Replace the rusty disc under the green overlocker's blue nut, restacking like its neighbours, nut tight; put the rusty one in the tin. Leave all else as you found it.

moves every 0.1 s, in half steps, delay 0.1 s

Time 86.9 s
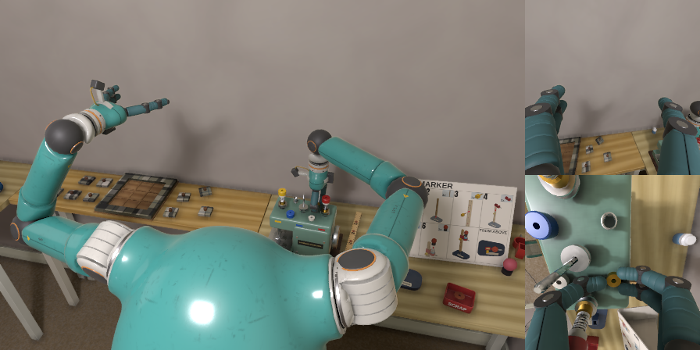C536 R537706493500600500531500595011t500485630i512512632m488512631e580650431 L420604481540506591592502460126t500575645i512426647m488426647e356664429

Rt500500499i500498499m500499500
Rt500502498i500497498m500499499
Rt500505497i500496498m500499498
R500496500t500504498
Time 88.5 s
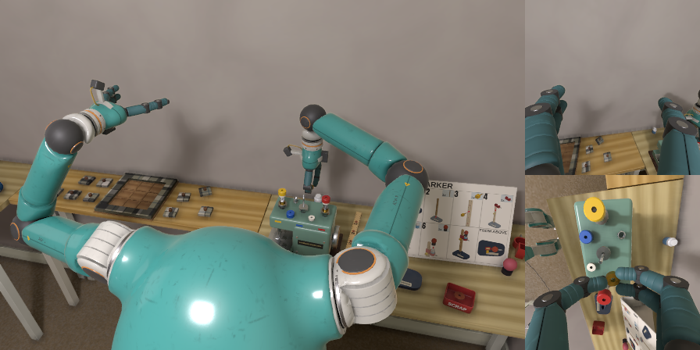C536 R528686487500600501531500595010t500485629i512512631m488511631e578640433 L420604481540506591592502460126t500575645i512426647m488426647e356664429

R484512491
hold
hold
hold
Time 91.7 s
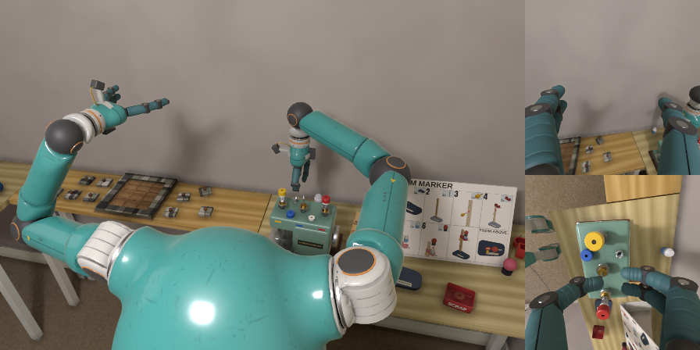C536 R522686495499600500531500595021t500480629i512518630m488518630e568640438 L420605481540506591592502460126t500575645i512426647m488426647e356664429

R493524516
R497534505
R500544500
R500550498
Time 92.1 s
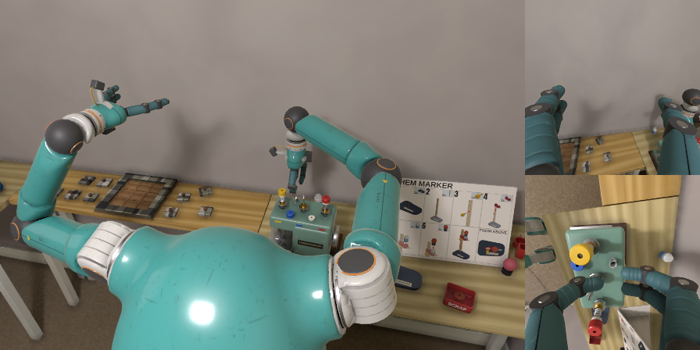C536 R521693497500600500531500595021t500480629i512518630m488518630e566643439 L420604481540506591592502460126t500575645i512426647m488426647e356664429

R500542498
R500532500e500508500
R500516500
R500504500
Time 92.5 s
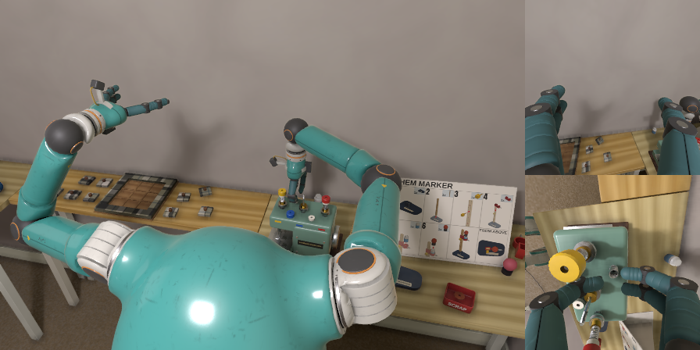C536 R521700497500600500531500595021t500480629i512518630m488518630e567646438 L420604481540506591592502460126t500575645i512426647m488426647e356664429

hold
hold
R500506500
R500514500
R500526500
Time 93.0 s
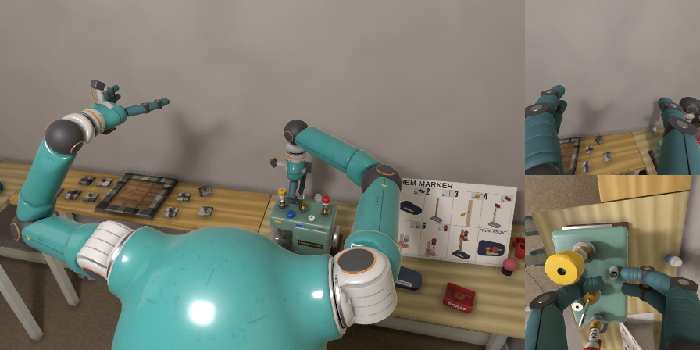C536 R521701497499600500531500595021t500480629i512518630m488518630e567647438 L420604481540506591592502460126t500575645i512426647m488426647e356664429

R500530500
R500520500
R500506500
hold
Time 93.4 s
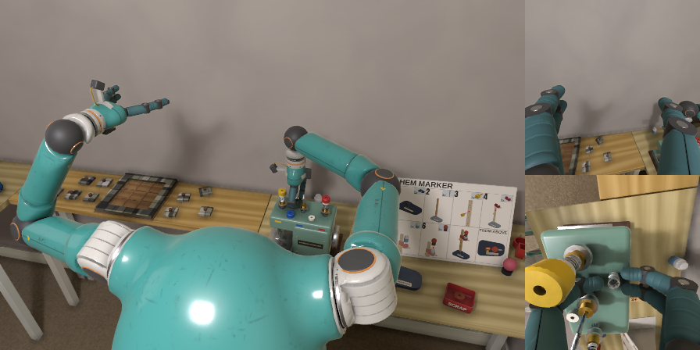C536 R521705497499600500531500595021t500480629i512518630m488518630e566649438 L420604481540506591592502460126t500575645i512426647m488426647e356664429

Rt500503500i500496500m500496500
Rt500504500i500495500m500495500
Ri500495500
Rt500504500i500495500m500495500
Ri500495500m500495500
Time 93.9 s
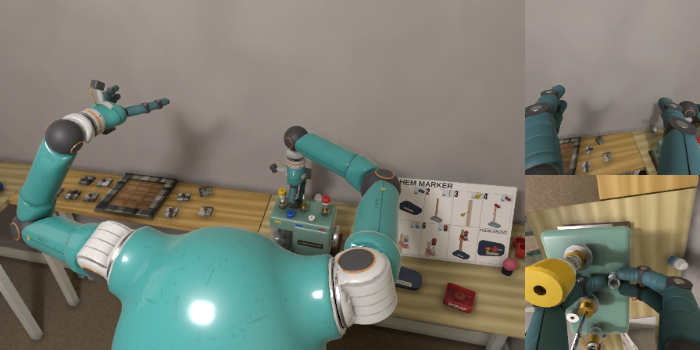C536 R521705497499600500531500595012t500484629i512513631m488514630e567649438 L420604481540506591592502460126t500575645i512426647m488426647e356664429

Rt500503500i500495500m500495500
Rt500504500i500495500m500495500
Rt500499500i500495500m500495500
Rt500501499i500499499m500499499
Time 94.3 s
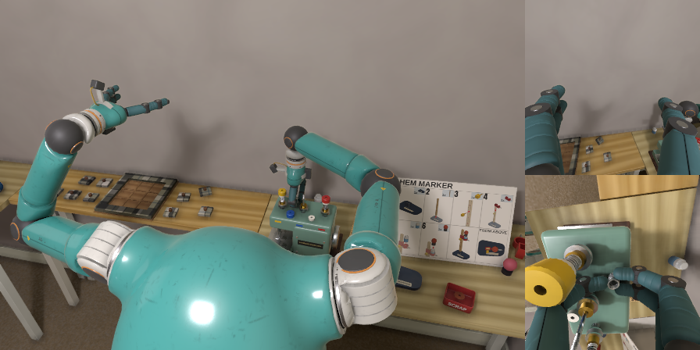C536 R521705497499600500531500595006t500486630i512509631m488509631e567649438 L420604481540506591592502460126t500575645i512426647m488426647e356664429

Rt500503497i500498498m500499498
R500498500t500506496m500498497
R500480500t500505497i500498498m500498498
R500456500t500505498i500496498m500496498
